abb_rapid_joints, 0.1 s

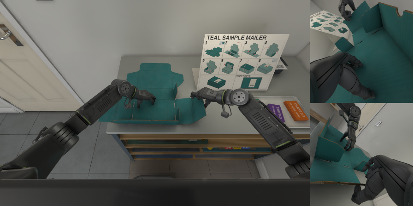R joints 12 46 -24 97 86 -46 -51, 493 -210 76, 18 25 -95, 54 78 31, 26, tips 13 13 91, 13 66 92, 5 37 63, -9 34 55, -18 32 50. L joints 35 23 -50 78 65 -58 -42, 513 48 14, 0 -1 -100, -31 95 -2, 68, tips 13 2 104, 17 -75 106, 3 -81 105, -11 -81 102, -23 -80 90. Torso joints 850. Base. Head 0 57. Camera 119 -1 646, 54 0 -84, 0 -100 0
T_ROB_R: MoveAbsJ [11.9,46.3,-24.0,96.8,86.1,-46.3,-50.7], vmax, fine, tool0;
T_ROB_R: g_MoveTo 25.8;
T_ROB_R: Set_thumb [12.9,12.8,90.6];
T_ROB_R: Set_index [13.3,65.9,91.8];
T_ROB_R: Set_middle [5.4,36.5,62.8];
T_ROB_R: Set_ring [-8.8,33.7,55.4];
T_ROB_R: Set_little [-17.6,32.4,50.4];
T_ROB_L: MoveAbsJ [35.0,22.6,-49.8,77.5,64.5,-57.9,-42.5], vmax, fine, tool0;
T_ROB_L: g_MoveTo 68.0;
T_ROB_L: Set_thumb [12.9,2.1,104.3];
T_ROB_L: Set_index [16.9,-75.5,105.8];
T_ROB_L: Set_middle [2.9,-81.5,104.7];
T_ROB_L: Set_ring [-10.6,-81.4,102.4];
T_ROB_L: Set_little [-22.9,-80.4,89.6];
Set_torso [849.6];
Set_base [0.0,0.0,0.0];
Set_head [-0.1,57.3];

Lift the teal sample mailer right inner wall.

T_ROB_R: MoveAbsJ [17.7,45.8,-27.1,102.4,81.4,-51.1,-41.2], vmax, fine, tool0;
T_ROB_R: g_MoveTo 25.4;
T_ROB_R: Set_thumb [14.1,12.8,90.6];
T_ROB_R: Set_ring [-8.9,33.8,55.3];
T_ROB_R: Set_little [-17.2,32.4,50.4];
T_ROB_L: MoveAbsJ [34.8,22.0,-50.3,75.9,63.9,-57.3,-42.9], vmax, fine, tool0;
T_ROB_L: g_MoveTo 69.4;
T_ROB_L: Set_thumb [12.4,0.6,104.5];
T_ROB_L: Set_index [17.2,-79.2,105.5];
T_ROB_L: Set_middle [3.0,-82.0,104.8];
T_ROB_L: Set_ring [-10.5,-81.5,102.4];
T_ROB_L: Set_little [-23.0,-81.5,89.5];
Set_torso [848.8];
Set_base [0.0,0.1,0.0];
